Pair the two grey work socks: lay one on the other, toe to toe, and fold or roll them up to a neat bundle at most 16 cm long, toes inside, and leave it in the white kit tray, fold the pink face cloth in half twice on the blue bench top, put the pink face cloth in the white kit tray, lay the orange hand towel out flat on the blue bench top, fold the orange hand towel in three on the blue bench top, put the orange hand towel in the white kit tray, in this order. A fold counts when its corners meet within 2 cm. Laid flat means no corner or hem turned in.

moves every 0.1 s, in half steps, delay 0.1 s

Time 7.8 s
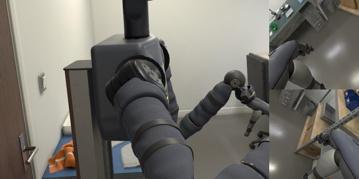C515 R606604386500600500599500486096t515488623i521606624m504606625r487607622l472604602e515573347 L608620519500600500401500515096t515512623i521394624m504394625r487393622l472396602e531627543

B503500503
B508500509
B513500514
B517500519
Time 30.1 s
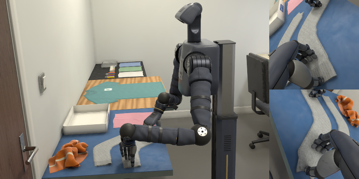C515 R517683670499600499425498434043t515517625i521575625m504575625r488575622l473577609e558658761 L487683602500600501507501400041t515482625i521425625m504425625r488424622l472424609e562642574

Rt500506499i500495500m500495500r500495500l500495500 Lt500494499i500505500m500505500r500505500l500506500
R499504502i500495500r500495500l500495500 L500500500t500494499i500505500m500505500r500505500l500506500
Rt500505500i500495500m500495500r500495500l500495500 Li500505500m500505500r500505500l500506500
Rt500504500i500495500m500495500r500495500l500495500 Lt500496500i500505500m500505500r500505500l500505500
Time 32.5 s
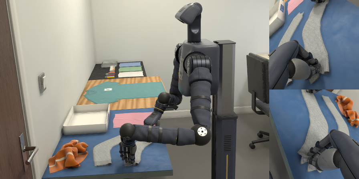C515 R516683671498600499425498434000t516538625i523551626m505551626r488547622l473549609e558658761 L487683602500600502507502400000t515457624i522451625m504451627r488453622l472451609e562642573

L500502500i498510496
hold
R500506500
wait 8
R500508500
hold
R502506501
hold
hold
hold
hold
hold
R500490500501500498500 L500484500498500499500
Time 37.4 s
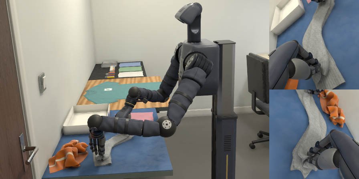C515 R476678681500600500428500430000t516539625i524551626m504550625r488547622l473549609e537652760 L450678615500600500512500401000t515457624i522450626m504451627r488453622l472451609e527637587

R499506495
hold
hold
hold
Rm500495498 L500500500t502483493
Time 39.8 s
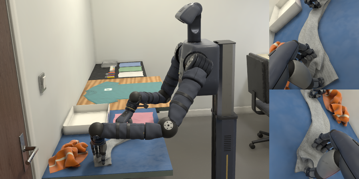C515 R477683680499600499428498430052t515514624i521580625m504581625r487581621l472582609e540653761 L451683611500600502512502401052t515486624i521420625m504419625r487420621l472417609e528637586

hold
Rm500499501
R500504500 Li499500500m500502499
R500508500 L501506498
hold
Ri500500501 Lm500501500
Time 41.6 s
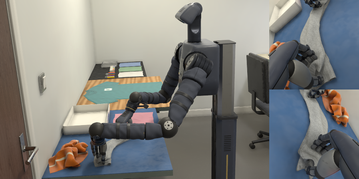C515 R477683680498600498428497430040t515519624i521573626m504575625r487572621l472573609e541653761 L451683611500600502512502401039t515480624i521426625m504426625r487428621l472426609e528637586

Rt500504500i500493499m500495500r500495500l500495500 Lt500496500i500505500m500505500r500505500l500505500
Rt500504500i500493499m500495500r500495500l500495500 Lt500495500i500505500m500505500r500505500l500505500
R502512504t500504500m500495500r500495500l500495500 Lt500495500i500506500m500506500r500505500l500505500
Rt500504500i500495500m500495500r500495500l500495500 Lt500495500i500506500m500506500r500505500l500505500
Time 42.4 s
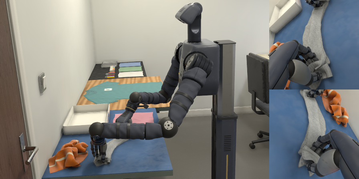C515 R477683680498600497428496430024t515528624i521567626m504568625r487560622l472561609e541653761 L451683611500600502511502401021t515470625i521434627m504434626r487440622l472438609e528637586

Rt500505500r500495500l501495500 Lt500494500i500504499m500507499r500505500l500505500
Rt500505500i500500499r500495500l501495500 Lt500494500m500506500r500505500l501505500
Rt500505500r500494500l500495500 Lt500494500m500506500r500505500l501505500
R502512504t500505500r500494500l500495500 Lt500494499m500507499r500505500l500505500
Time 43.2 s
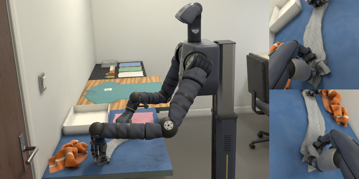C515 R477683680498600497428497430014t516538625i521567625m504568625r487549622l472549609e541653761 L451683611500600502511502401006t515460625i521436626m504440626r487452622l472450609e528637586

Rt499507499 Lt500495498i500505499m500502499r500494499l500495500
Rt499506499 Lt501489496i499508498m500504499l500493500
Ri500498500r500509500l499505500 Lt501483493i499512497m500506498
R501512503t500509496i500494498m500497499r501514500l500514500 Lt502482492i499513496m501507498
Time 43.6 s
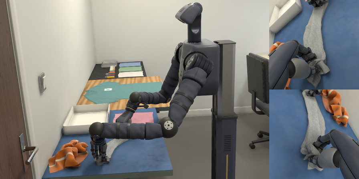C515 R477683680498600497428497430010t515543625i521567626m504568625r487547622l472549609e541653761 L451683611500600502512502401004t515457625i521437626m504439626r487447621l472446609e528637586

Rt501515494i500491498m500495499
Rt502516492i500489497 L499510497t502483493
R502512504t501513494m500495499r500502500
L500508496
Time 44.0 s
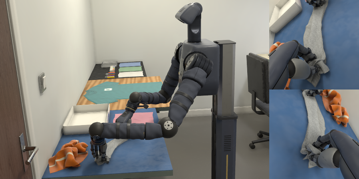C515 R477683680498600498428497430003t515549622i522566625m504567625r488561622l472563609e541653761 L451683611500600502512502401003t515456624i521438626m504440626r487446621l472444609e528637586

hold
R501514503
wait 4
Ri499491498
R501512505
hold
L499506497
R501514503
L499508497
hold
hold
hold
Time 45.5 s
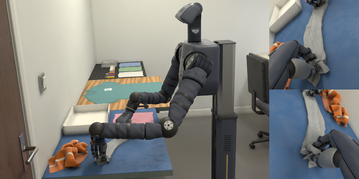C515 R477683680498600497428497430002t515549622i521566625m504567625r488561621l472563609e541653761 L451683611500600502512502401002t515456624i521438626m504440626r487446621l472444609e528637586

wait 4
R498486499505500496500
R496470495506498494500
R491456488504494498500t502511495
R487446479503492499500
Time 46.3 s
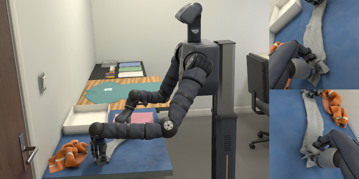C515 R476677678500600500430500429002t515549622i521566625m504567625r488561621l472563609e536651759 L451683611500600502512502401002t515456624i521438626m504440626r487446621l472444609e528637586

R480438463497486501500
R470436448493480505500
R463444437490476508500e437466473
R461458428489472507500e435458476
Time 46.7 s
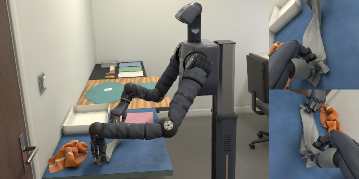C515 R470664668497600495440494420002t515549622i521565625m504566625r488561621l472563609e524646753 L451683611500600502512502401002t515457624i521438626m504440626r487446621l472444609e528637586

R458480425487470506500e449468468 L501508498
R458498425484470507500
R460516426483470506500
R462528431483472506500
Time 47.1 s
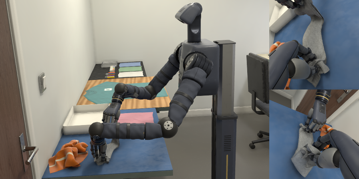C515 R462662651494599484461483410002t516549622i521565626m504566625r488561621l472563609e515640744 L451683611500600502512502401002t515457624i521438626m504440626r487446621l472444609e528637586

R466542439483476506500
R470550445483480506500
R474554453485482505500
R478552462488484505500e485482466
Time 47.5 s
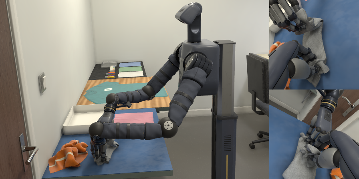C515 R455672638495596472477471407002t516549622i521566626m504566625r488561621l472563609e513638733 L451683611500600502512502401002t515457624i521438626m504440626r487446621l472444609e528637586

R486546476492490502500e484480484
R491536492e490488494
R498522499e497498501
R500508500499500502500e501500503
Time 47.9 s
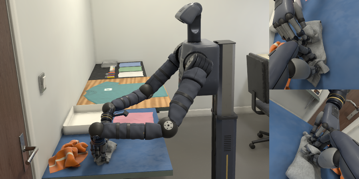C515 R453679635495595468482468407002t516549622i521566626m504566625r488561621l472563609e510635731 L451683611500600502512502401002t515457624i521438626m504440626r487446621l472444609e528637586

hold
hold
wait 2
R498502499
R498504499
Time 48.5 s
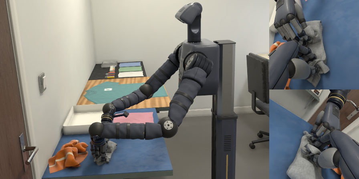C515 R453679635494595468482467407002t516549622i521566626m504566625r488561621l472563609e510635731 L451683611500600502512502401002t515457624i521438626m504440626r487446621l472444609e528637586

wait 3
Rt501509496r500501500
Rt500499499i500495498m500499499r500504500l500504500
Rt499482502i500502499m500503500r500508500l500508500
Rt499474502i500506500m500505500r500510500l500510500
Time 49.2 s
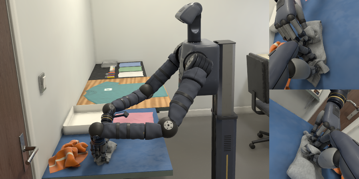C515 R453680635494595468482467407003t516548622i521565625m504566625r488563621l472565609e510635731 L451683611500600502512502401002t515457624i521438626m504440626r487446621l472444609e528637586

Rt499474502i500507501
Rt499479500
Rt500484500
Rt500487500
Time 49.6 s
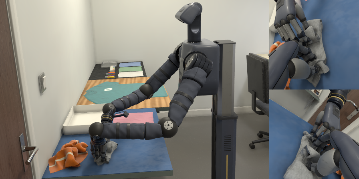C515 R453679635494594468482467407032t515524623i521571626m504571625r488572621l472573609e510635731 L451683611500600502512502401002t515457624i521438626m504440626r487446621l472444609e528637586

Rt500489501
hold
Rt500492501
Rt500493501
Rt500494501
Rt500495502
hold
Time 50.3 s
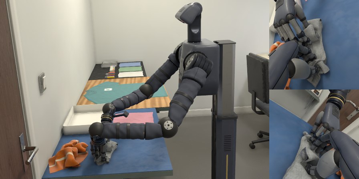C515 R453679635494594468482467407036t515520624i521571626m504571625r488572621l472573609e510635731 L451683611500600502512502401002t515457624i521438626m504440626r487446621l472444609e528637586

Rt500495502
Rt500495501
Ri500501500m500501500r500501500l500501500
R500492504503500499500t500485500i500509500m500510500r500510500l500510500 L501504498
R500470507505500499500t500474498i500517499m500517500r500515501l501515500 L501498498497500501500
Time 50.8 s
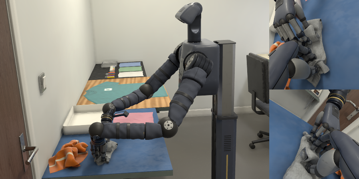C515 R453678635495595469482468407040t515518625i521574626m504573625r488574621l472576609e510634731 L451683611500600502512502401002t515457624i521438626m504440626r487446621l472444609e528637586

R502452517510506499500t500464495i500524499m500523500r500522500l500519497 L502488501496500500500
R505440531514512496500t501464491i500523499m500524500r500522500l500519494 L501478505
R510448550512520495500t500487498i500516500m500519500r500520499 L501470510
R509464563509528496500t500502502l500508496 L502466513498500499500
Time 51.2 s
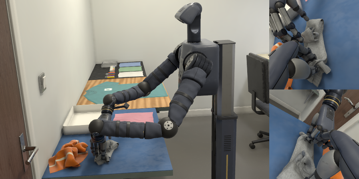C515 R454667642494597477473477407096t516479619i521602625m504602626r488601622l472599605e507632740 L451679611500600500512500401002t515457624i521439626m504440626r487446621l472444609e528636585

R511478569510532494500i500504499l500505498 L501466514
R510480571510534494500 L500468516
R511482572510534494500l500501500 L501468519502500501500
R511482572510534494500l500501500 L503466527504500500500
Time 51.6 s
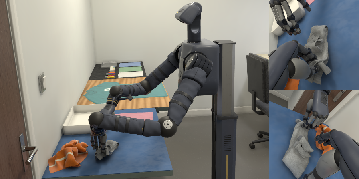C515 R456662658493599486449484415096t515487623i521605624m504606625r488606621l472604602e510634753 L451671615500600500512500401002t515457625i521439626m504440626r487446621l472444609e527635585

R510480571509534493500 L503468534506500501500
R510480571510534492500 L502468540506500501500
R510482571510532492500 L504472549509500501500
R508482570510532492500 L504474553512500500500
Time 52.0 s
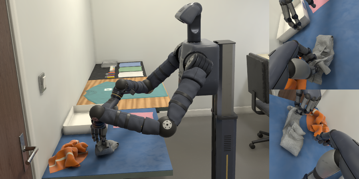C515 R458658672495600493431492428096t515488623i521606624m504606625r488606621l472603603e513634760 L452665622499600504512504401002t515457624i521439626m504440626r487446621l472444609e527636586

R509484563508530491500 L505486563515500502500
R507486551506524494500 L506498573518500501500
R505490535505516496500 L507512576521500500500m500506497
R502492524505512496500 L504522572521500503500
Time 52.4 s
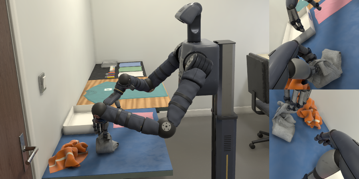C515 R460655686499600499417499445096t515488623i521606624m504606625r488606621l472603603e516634767 L453663640499598518511518402002t515457624i521439626m504440626r487446621l472444609e527641594

R501496514502508497500 L503530558519500504500
R500498507 L505534540515500502500
L504536525513500501500
R502500501 L503538518513500501500
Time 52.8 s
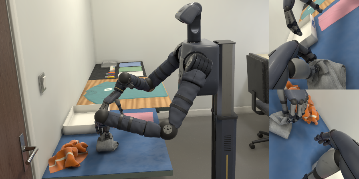C515 R460654688500600500415500448096t515488623i521606624m504606625r488606621l472603603e516634768 L454670650497595530511530405002t515456624i521438626m504440626r487446621l472444609e530645599

L502530513
L500514504503500502500
hold
hold
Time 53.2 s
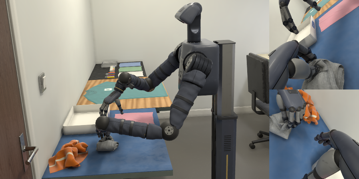C515 R460654688500600500415500448096t515488623i521606624m504606625r488606621l472603603e516634768 L454674652496594534511534407002t515456624i521438626m504440626r487446621l472444609e531647601

hold
hold
hold
R500498500
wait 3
Lt501485494i500510497m500505498r500499501l500499500
Lt501498498i500502499m500499499r500492501l499493501
Lt500516500i500492499m500490499r500485501l500489501
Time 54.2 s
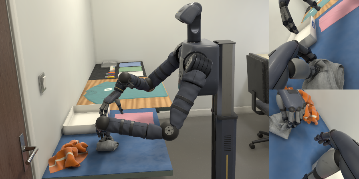C515 R460654688500600500415500448096t515488623i521606624m504606625r488606621l472603603e516634768 L454674652496594534511534407003t515457624i521438626m504439626r487444622l472442610e531647601

Lt500524500i500488499m500487499r500481500l501486500
Lt500525500i500487500m500488500l501490500
Lt500515500i500493500l501492499
Lt500508499m500498500l500493499
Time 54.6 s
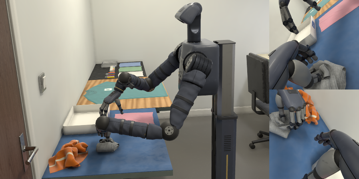C515 R460654688500600500415500448096t515488623i521606624m504606625r488606621l472603603e516634768 L454674652496594534511534407040t515480624i521426625m504426625r487426622l473428610e531647601

Lt499504500
hold
hold
hold
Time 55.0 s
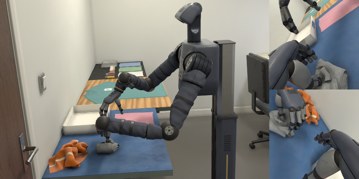C515 R460654688500600500415500448096t515488623i521606624m504606625r488606621l472603603e516634768 L454674652496594534511534407043t515484624i521426625m504425625r487425622l473423609e531647601

R503498499 L501480503496500500500t500503500i500497500m500497500r500497500l500497500
R502498497500502500500 L502460504489498498500t500504500i500496500m500496500r500496500l500496500
R501498491500506500500 L506450494488492497500t500503500
R497496485500508500500 L510450483489486496500t501500500
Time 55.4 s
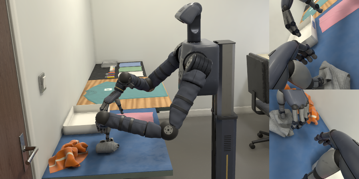C515 R461654688501600500414500450096t515488623i521606624m504606625r488606621l472603603e516634767 L454667651496596528513528405050t515487624i521422625m504422625r487422622l473419609e531645599

R496496475502512501500 L516456468489478496500t500498500
R495496469502516501500 L524466456489472496500
R494496466500518500500 L526474452491470495500e538508471
R494498466500518500500 L524476451493468496500
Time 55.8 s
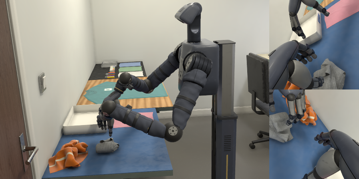C515 R459653681500600500408500460096t515488623i521606624m504606625r488606621l472603603e513635759 L459659642495598519533520408048t515485624i521422625m504421625r487421622l473419609e537646592

R494498466500518500500 L524476451490468497500
R493498468499518502500 L524476451490468497500
R493496468499518502500 L524478451491470495500
R495496469500518500500e487494460 L523480453493472496500
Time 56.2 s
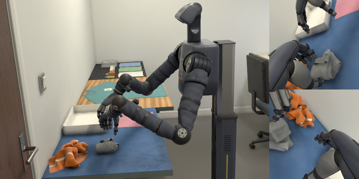C515 R458653674500600499404500473096t515488623i521606624m504606625r488606621l472603603e511635750 L464654631494599511555513417048t515485624i521422625m504421625r487421622l473419609e545646586

R496498475502514501500 L518482462493476496500
R497500482502510501500 L513488473495482497500
R498500492500506500500 L505494487
L502498497498498499500
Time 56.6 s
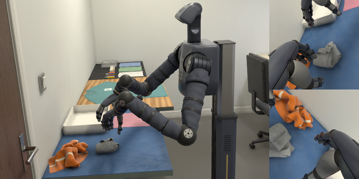C515 R457652670500600500402500481096t515488623i521606624m504606625r488606621l472603603e509634744 L467651625494600507566509425048t515485624i521422625m504421625r487421622l473419609e548645582

R500500500
hold
hold
hold
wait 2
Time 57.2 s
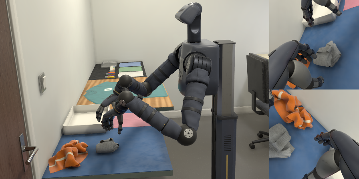C515 R457652670500600500402500481096t515488623i521606624m504606625r488606621l472603603e509634744 L467651625495600506566508425048t515485624i521422625m504421625r487421622l473419609e548645582

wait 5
R497508482500502500500 L505498491500492500500
R492516463500504500500 L510498483498484499500
R489526443500506500500 L514500471498476496500
R489532428500508500500e496492440 L517500466496470495500e527506497
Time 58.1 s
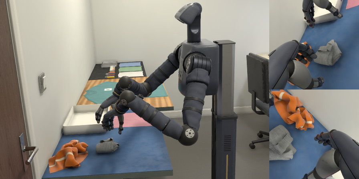C515 R456655664500600500401500483096t515488623i521606624m504606625r488606621l472603603e509634737 L469651622495600505572507431048t515485624i521422625m504421625r487421622l473419609e552645581

R488534421500508500500e483474442 L521500464496468495500
R487536423499508502500e474458445 L520500465497468494500
R487538432499508502500e475456451 L516500468496470495500
R489540443500506500500e483462453 L513500473496476495500
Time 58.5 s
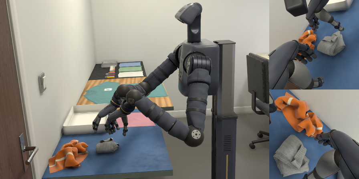C515 R453663647500600500401500489096t515488623i521606624m504606625r488606621l472603603e505627724 L473651614498600502587503450048t515485624i521422625m504421625r487421622l473419609e558646581

R494544462498504499500e490474469 L510500483498484496500
R497546482497502501500e495486485 L505500491498492499500
R499546495499502502500e496492495
R500548500e497494498 L502498501
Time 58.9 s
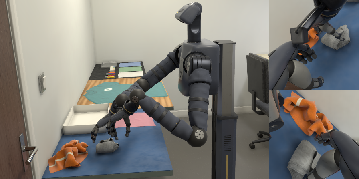C515 R452672640500600500400500492096t515488623i521606624m504606625r488606621l472603603e503623720 L475651611500600500591500460048t515485624i521422625m504421625r487421622l473419609e559647580

R499546502e498496499 L500498500500500500500
R500540500e502502497
R500524500
hold
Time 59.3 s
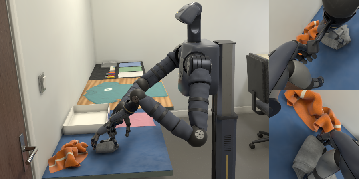C515 R452682640500600500400500492096t515488623i521606624m504606625r488606621l472603603e503623718 L475651611500600500592500460048t515485624i521422625m504421625r487421622l473419609e559647580

hold
hold
Rt500505501i500497501m500499500r500498500l500498501
Rt500515502i500485502m500490500r500489500l500492504
Rt500516501i500484501m500488500r500487500l500490505
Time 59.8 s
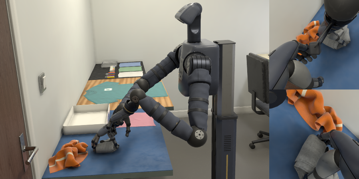C515 R452683640500600500400500492096t515490624i521604624m504605625r488605621l472601604e503623718 L475651611500600500592500460048t515485624i521422625m504421625r487421622l473419609e559647580

Rt500513500i500487500m500488500r500488500l500489504
Rt499510500i500490500m500488500r500488500l500488502
Rt499513500i500488500m500488500r500487500l500489501
Rt500514500i500488500m500488500r500488500l500488500
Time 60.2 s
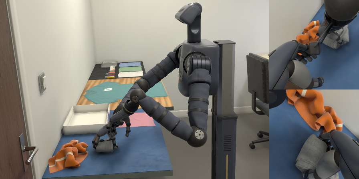C515 R452683640500600500400500492066t515507624i521586626m504589625r488588621l473585609e503623718 L475651611500600500592500460048t515485624i521422625m504421625r487421622l473419609e559647580

Rt500512500i500489500m500488500r500488500l500489500
Rt500510500i500495500m500488500r500489500l500495500
Rt500502500i500495500m500495500r500495500l500496500
Rt500503500i500495500m500494500r500496500
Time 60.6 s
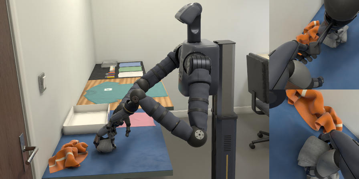C515 R452683640500600500400500492041t515519625i521575626m504575626r488574621l473574609e503623718 L475651611500600500592500460048t515485624i521422625m504421625r487421622l473419609e559647580

Rt500500499i500498500m500499500r500495500l500496500
Rt501508498i500496499m500497499
Rt501516497i499492499m500495499r500495500l500496500
Rt502519496i499491498m500494498
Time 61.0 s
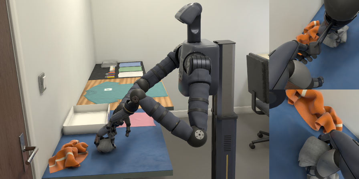C515 R452683640500600500400500492035t515522624i521571625m504572625r488569622l472571609e503623718 L475651611500600500592500460048t515485624i521422625m504421625r487421622l473419609e559647580

Ri500492498
Rt501509498m500496499r500496500l500497500
Rt500501500i500497500m500498500l500497500
Rt500498501i500499501m500499501l500497500
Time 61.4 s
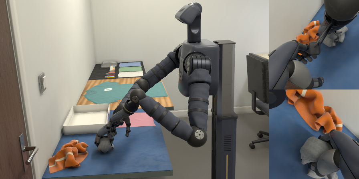C515 R452683640500600500400500492018t516533622i521566624m504567624r488566622l472568609e503623718 L475651611500600500592500460048t515485624i521422625m504421625r487421622l473419609e559647580

Rt499497502i500500501r500498500l500498500
Rt499498501r500498500l500498500
Rm500499500r500497500l500498500
Ri500498500m500498500l500498500
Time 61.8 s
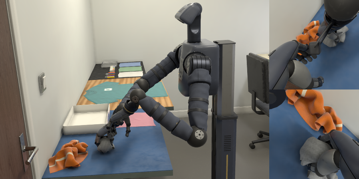C515 R452683640500600500400500492024t515528624i521567625m504567625r487562622l472564609e503623718 L475651611500600500592500460048t515485624i521422625m504421625r487421622l473419609e559647580

Rt500501500
Rt500501500i500499500m500499500
Rl500499500
Rt500501500i500499500r500498500
hold
hold
Rm500499500
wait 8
R502478501
R501452503
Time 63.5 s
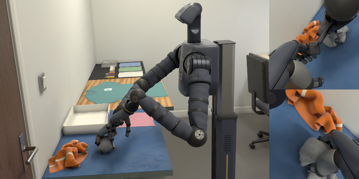C515 R452682640500600500400500492025t515527624i521566626m504565625r487561622l472562609e503622719 L475651611500600500592500460048t515485624i521422625m504421625r487421622l473419609e559647580

R496438507e474462517
R493436517499500502500l500499500e469454526
R485440542500500504500e473466549
R476446569501502505500e479478571
